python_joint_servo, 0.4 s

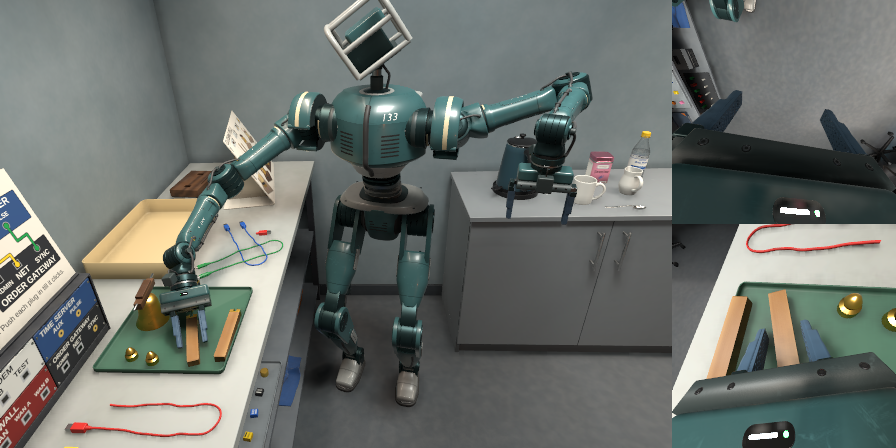R joints 61 35 -68 47 -75 37 -47, 700 -275 21, 61 44 -66, 58 -81 -1, 46. L joints 34 113 -30 119 110 -86 16, 295 454 236, 0 0 -100, 0 100 0, 110. Torso joints 380. Base. Camera 1318 325 750, -82 -30 -49, -32 95 -4
right.servo_j([1.063, 0.618, -1.193, 0.814, -1.310, 0.641, -0.823])
right.gripper.move(0.046)
left.servo_j([0.595, 1.976, -0.528, 2.077, 1.912, -1.500, 0.276])
left.gripper.move(0.110)
torso.move(0.380)
base.move(0.000, 0.000, 0.000)

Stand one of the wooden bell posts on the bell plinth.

right.servo_j([1.064, 0.619, -1.194, 0.816, -1.311, 0.641, -0.821])
right.gripper.move(0.000)
